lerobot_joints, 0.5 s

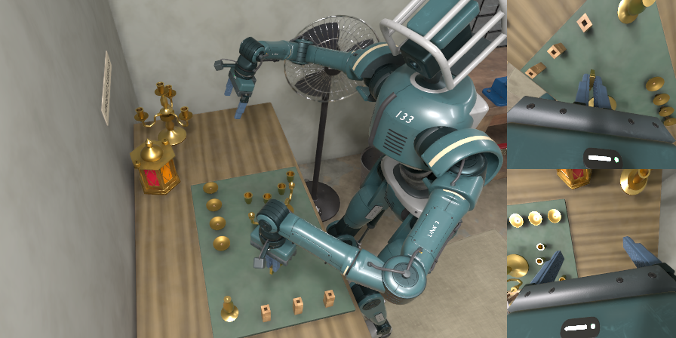R joints 68 60 -47 107 -111 103 30, 496 -338 282, 33 -8 -94, 9 -99 11, 110. L joints 71 40 -72 91 -105 96 87, 503 211 145, 0 2 -100, 64 -77 -2, 9. Torso joints 447. Base. Camera 652 745 1081, -14 -69 -72, -97 23 -3
{"right_j1.pos": 67.6, "right_j2.pos": 59.6, "right_j3.pos": -47.0, "right_j4.pos": 107.0, "right_j5.pos": -111.3, "right_j6.pos": 103.2, "right_j7.pos": 30.4, "right_grip.pos": 100, "left_j1.pos": 71.5, "left_j2.pos": 40.3, "left_j3.pos": -72.3, "left_j4.pos": 90.8, "left_j5.pos": -104.6, "left_j6.pos": 96.4, "left_j7.pos": 87.3, "left_grip.pos": 8, "t1.pos": 447.2, "forward.pos": 0.0, "left.pos": 0.0, "turn_left.pos": 0.0}

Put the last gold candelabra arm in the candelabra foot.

{"right_j1.pos": 67.6, "right_j2.pos": 59.7, "right_j3.pos": -47.0, "right_j4.pos": 107.0, "right_j5.pos": -111.3, "right_j6.pos": 103.2, "right_j7.pos": 30.4, "right_grip.pos": 100, "left_j1.pos": 74.2, "left_j2.pos": 36.4, "left_j3.pos": -74.2, "left_j4.pos": 98.2, "left_j5.pos": -102.1, "left_j6.pos": 99.2, "left_j7.pos": 63.1, "left_grip.pos": 0, "t1.pos": 447.3, "forward.pos": 0.0, "left.pos": 0.0, "turn_left.pos": 0.0}
